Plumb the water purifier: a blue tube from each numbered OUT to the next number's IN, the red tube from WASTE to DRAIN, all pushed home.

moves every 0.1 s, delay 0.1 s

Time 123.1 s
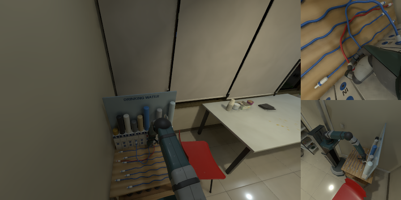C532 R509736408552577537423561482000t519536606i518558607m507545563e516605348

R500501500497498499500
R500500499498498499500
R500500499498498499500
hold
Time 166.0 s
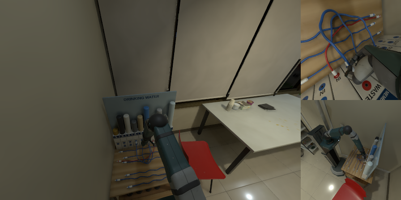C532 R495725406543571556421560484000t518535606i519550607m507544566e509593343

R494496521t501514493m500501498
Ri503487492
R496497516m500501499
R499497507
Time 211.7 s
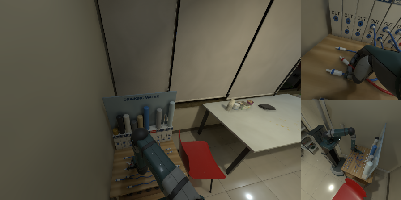C532 R456745363450586495498505600003t518534606i518560607m506543575e486612336

Rt499497500i500495500
Ri501495500
Rt500501499i500499499
Rt500507497i501496497m500500498
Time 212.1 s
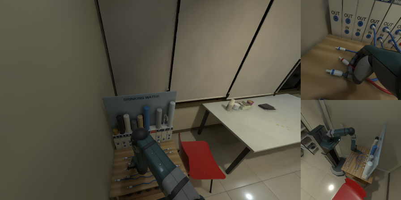C532 R456745363450586495498505600001t518533606i519555607m506543574e486612336

Rt501512495i502492495m501500497
Rt501514493i502489493
R499501500t501513494m500500497
R499496500i500490494m500500497
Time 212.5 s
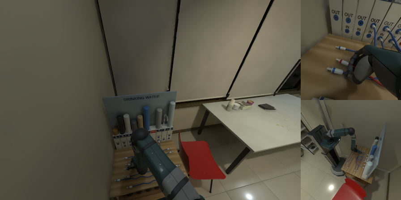C532 R456746362450587494498506600000t518537605i521553606m506543572e486612336

R500491499m500500497
R503485494499501501500t501511495i501491495m500500497
R506481487497503502500t500507497i500494497m500500497
R513481477494506503500t500505498i500495498m500500497
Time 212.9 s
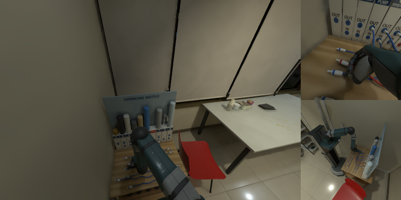C532 R456742361450586494499506600000t518537605i520553607m506543569e487609335

R521481469491509504500t501506498i501495498m500500497
R530473470489514505500t501507497i501494497m500500497
R538467475487520507500t501509496i501492496
R549471481486527508500t501510495i502491495m500501498
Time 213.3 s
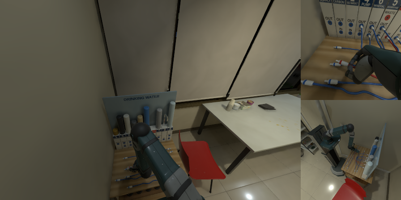C532 R465732350444582492512518598000t518537606i519554607m506543565e489598333

R557480491485532508500t501512494i502490494
R555485510485536508500t502513493i503488493
R548486529486538509500t502514492i503487492m500501499
R535485546487535508500
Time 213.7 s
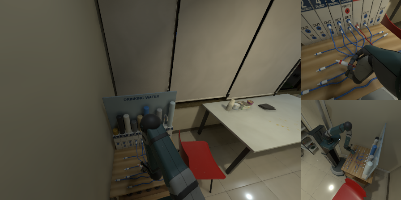C532 R486722347433574503549541577000t518538606i519553608m506544563e502587336

R522485557489530507500
R511485563490525506500t502514492i503487492
R505487562491521505500
R500490556493516504500
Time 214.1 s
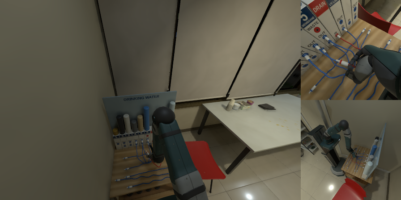C532 R496715370430568523570559540000t517538606i519553608m506545562e515577335

R498493548495513503500
R497496538497509503500
R497497530498506502500
R498498521499503501500
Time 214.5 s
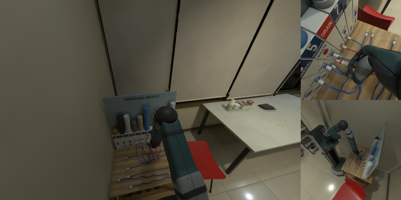C532 R494712391432566531573565520000t517538606i519553608m506545562e517577336

R499499513t502512493i503489493
R500500506500500500500t501511494i502490494
R500500501t501507497i501494497
hold
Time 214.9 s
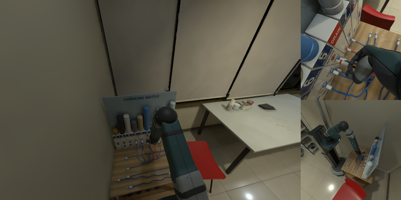C532 R494711398432566532573566518000t517538606i519553608m506545562e517579337

hold
hold
R500500501500501501500i501493496
R500500502501503501500
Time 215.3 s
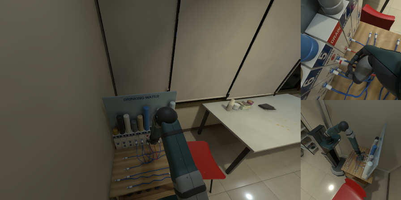C532 R494712397432566532573566518000t517537607i519553608m506545562e517579337

R500500502501504502500
R500500503501504502500
R500500503501504502500
R500500502501504502500
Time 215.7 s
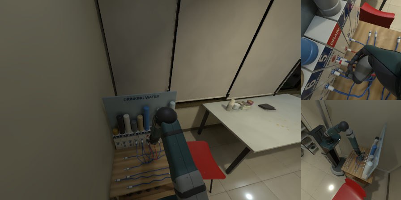C532 R494711398432564536572567515000t517537607i519553608m506545562e517579337

R500500502501503502500
hold
hold
hold
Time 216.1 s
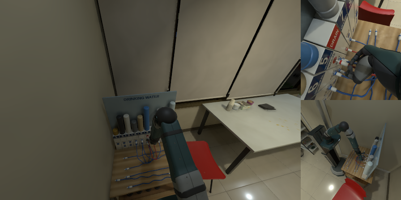C532 R493711400433562540571569513000t517537607i519553608m506545562e517579338

R500500500501500500500
R499500501
R499500502
R499500503500501500500
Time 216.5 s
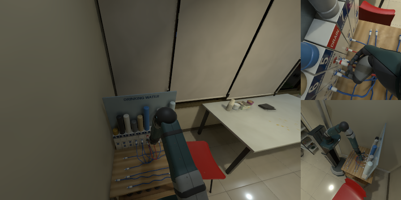C532 R493711400432561541571569513000t517537607i519553608m506545562e517580338

R500500503
R499500504500500500500
R499500505
R499499506
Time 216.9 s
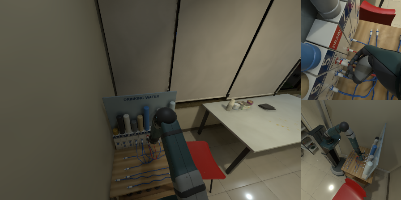C532 R493711401433562541571569513000t517537607i519553608m506545562e517580338

R499499507t502509495i502492495
R498499508t502510495i502491495
Rt502512494i502489494
Rt501513493i501488493
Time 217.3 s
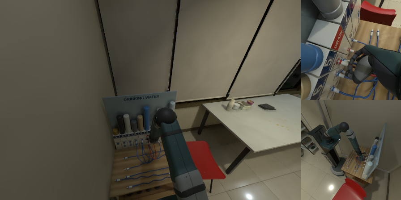C532 R493711403433562541571569512000t518537606i521553608m506545562e517581339

Rt501514492i500487492
hold
hold
R498499507501501501500
R497499510502501501500
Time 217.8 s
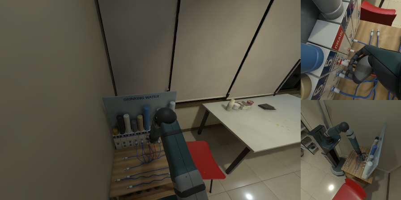C532 R493711403433562541571569513000t518538606i520553608m506545562e517581339

R496497514503501501500
R495496518t502514492
R494496521
R495496520i502487492
